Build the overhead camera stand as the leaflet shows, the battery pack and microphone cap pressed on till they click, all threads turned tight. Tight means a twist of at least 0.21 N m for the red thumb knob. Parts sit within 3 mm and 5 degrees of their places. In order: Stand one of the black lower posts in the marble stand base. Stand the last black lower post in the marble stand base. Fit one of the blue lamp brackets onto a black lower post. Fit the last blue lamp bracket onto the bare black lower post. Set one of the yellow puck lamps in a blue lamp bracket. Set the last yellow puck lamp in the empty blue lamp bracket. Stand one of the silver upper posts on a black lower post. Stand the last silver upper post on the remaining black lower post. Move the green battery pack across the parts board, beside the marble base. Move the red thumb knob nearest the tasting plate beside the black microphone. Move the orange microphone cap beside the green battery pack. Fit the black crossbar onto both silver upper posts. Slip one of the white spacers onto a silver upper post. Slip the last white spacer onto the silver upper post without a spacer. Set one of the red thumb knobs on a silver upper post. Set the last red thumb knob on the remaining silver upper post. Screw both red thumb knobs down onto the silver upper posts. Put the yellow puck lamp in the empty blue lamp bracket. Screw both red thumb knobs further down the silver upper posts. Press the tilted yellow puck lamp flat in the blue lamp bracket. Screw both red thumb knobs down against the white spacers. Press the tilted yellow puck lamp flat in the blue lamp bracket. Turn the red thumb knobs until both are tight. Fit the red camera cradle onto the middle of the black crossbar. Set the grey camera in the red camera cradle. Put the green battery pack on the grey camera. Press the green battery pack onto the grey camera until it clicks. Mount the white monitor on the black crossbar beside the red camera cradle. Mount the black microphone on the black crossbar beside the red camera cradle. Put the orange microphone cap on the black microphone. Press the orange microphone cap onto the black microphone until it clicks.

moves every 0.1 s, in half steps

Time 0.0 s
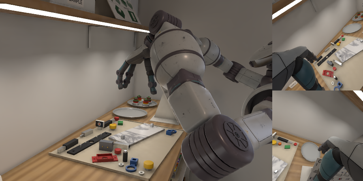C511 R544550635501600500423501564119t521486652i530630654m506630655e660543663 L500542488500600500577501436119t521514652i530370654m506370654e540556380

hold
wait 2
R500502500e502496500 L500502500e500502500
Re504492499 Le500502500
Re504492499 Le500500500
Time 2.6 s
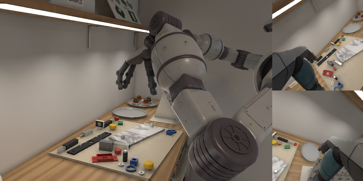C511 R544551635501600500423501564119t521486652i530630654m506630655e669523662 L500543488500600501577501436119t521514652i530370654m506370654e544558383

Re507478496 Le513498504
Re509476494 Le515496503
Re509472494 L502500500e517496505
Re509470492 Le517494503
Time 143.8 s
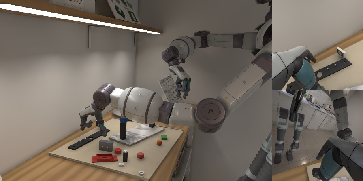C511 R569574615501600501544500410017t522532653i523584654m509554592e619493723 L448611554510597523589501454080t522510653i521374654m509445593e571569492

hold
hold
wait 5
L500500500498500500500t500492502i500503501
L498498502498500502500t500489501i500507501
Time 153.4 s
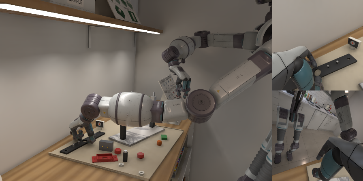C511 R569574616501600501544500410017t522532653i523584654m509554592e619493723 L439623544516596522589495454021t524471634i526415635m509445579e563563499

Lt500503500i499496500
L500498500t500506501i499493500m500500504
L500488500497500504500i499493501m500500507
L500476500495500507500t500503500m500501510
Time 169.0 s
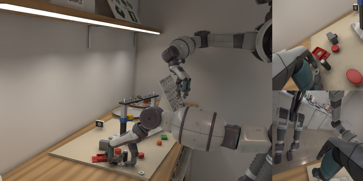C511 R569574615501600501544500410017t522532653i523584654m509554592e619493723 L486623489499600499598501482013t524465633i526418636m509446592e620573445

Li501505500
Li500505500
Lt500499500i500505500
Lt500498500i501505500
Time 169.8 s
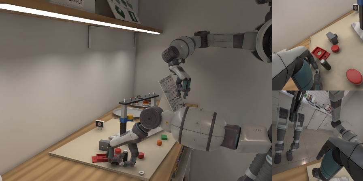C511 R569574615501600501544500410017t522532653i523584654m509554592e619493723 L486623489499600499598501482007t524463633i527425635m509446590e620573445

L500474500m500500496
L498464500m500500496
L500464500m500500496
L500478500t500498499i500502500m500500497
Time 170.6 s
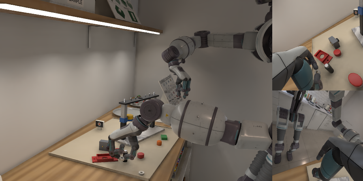C511 R569574615501600501544500410017t522532653i523584654m509554592e619493723 L486616489499600499598501482006t524462633i527426635m509446584e619571443

L500482500
L500464502
L498442510500502500500
L498424522500506500500
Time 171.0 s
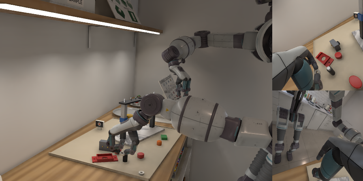C511 R569574615501600501544500410017t522532653i523584654m509554592e619493723 L486609490499600499598501482006t524462633i527426635m509446584e617569442

L498412544500510500500
L499412563500514500500
L498420579500516498500
L496430589500518498500
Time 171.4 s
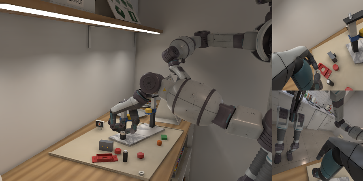C511 R569574615501600501544500410017t522532653i523584654m509554592e619493723 L486591502499600499596501473006t524462633i527426635m509446584e609564442

L497436597502520498500
L496442601502522498500
L498446603500522498500
L498450603500522500500
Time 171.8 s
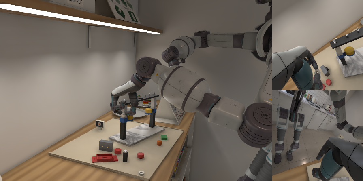C511 R569574615501600501544500410017t522532653i523584654m509554592e619493723 L485579523500600499591500459006t524462633i527426635m509446584e597563450

L498450601500520500500
L498454599502520498500e442506561
L497458593502520498500
L498470581500518500500
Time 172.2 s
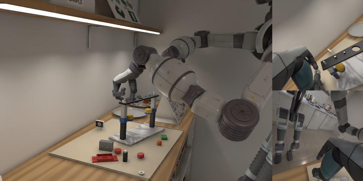C511 R569574615501600501544500410017t522532653i523584654m509554592e619493723 L485569544500600499584500446006t524462633i527426635m509446584e584563462

L497482560500512500500
L501496541502508500500
L501502518
hold
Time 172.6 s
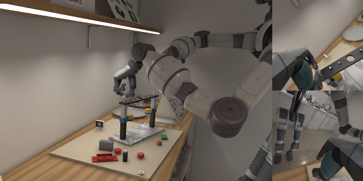C511 R569574616501600501544500410017t522532653i523584654m509554592e619493723 L485567553500600499580500440006t524462633i527426635m509446584e579563468

hold
hold
L500504500
L500506500
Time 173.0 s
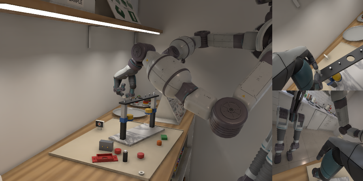C511 R569574615501600501544500410017t522532653i523584654m509554592e619493723 L485567553500600500580500440006t524462633i527426635m509446584e580564468

L500508500
L500510500
L500512500
L500512500
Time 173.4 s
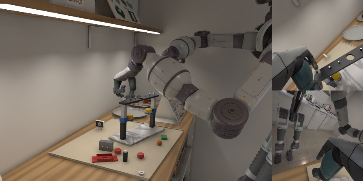C511 R569574615501600501544500410017t522532653i523584654m509554592e619493723 L485570553500600500580500440006t524462633i527426635m509446584e580564468

hold
hold
hold
L500510500498500498500
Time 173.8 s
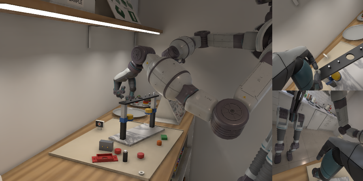C511 R569574615501600501544500410017t522532653i523584654m509554592e619493723 L485570553500600500580500440006t524462633i527426635m509446584e581565467

L500516500
L500514500
hold
hold
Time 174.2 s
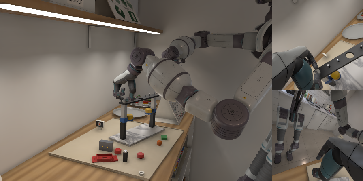C511 R569574615501600501544500410017t522532653i523584654m509554592e619493723 L485573553501600499580499440006t524462633i527426635m509446584e581565468

L500502500i500501500m500500501
L500504500500500498500t500499500
Lt500501500i500499500m500500499
L500504500m500500499
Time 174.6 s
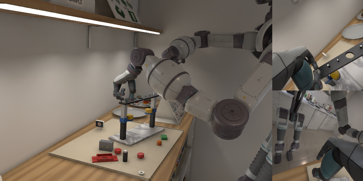C511 R569574615501600501544500410017t522532653i523584654m509554592e619493723 L485573553501600499580498440006t524462633i527426635m509446585e581565468

Lt500502500i500499500
Lt500502500i500498500
Lt500504500i499496500
L500498500t500507500i499491499m500500503
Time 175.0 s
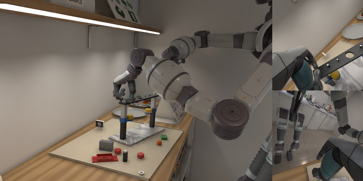C511 R569574615501600501544500410017t522532653i523584654m509554592e619493723 L485573553501600499580498440010t524465633i527423635m509446584e581565468

L500484498i499491500m500500506
L502472490t500502501i499494500m500500506
L508480465500498502500m500500505
L516500436500494500500m500500503
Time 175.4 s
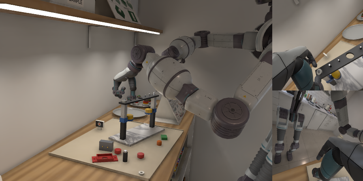C511 R569574616501600501544500410017t522532653i523584654m509554592e619493723 L486570550501600499580499441019t524469633i525415635m509446591e581564465

L522526413500494500500t500499500
L523544405500494500500m500500501
L526558403500492500500
L525560407500492500500
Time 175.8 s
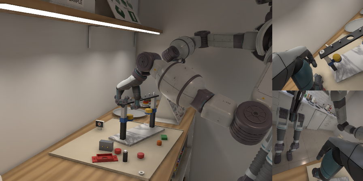C511 R569574615501600501544500410017t522532653i523584654m509554592e619493723 L490578531501600499583499445018t524469633i525415635m509446592e595563451

L525560409500494500500e577498443
L525560409500494502500e576498449
L525562407500494502500e576496453
L525562407500494500500
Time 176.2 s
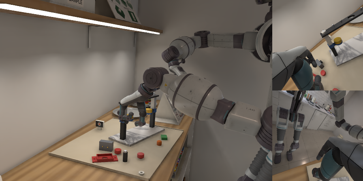C511 R569575616501600500544500410017t522532653i523584654m509554592e619493723 L496591512500600499586500449018t524468633i525415635m509446593e611562439

L523558407500492500500
L525560407500492500500
L525562407498492500500
L525560409498494500500
